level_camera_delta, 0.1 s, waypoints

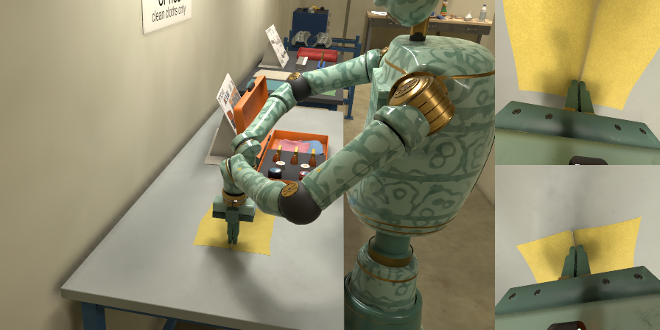R 21 713 1283, 0 100 0, 99 0 -16, 2. L -4 713 1108, 0 100 0, 99 0 -14, 2. Base. Camera 726, 2 40 92, 100 -5 0

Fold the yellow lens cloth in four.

R500495501500498500498 L501496500501499499498 B500500500
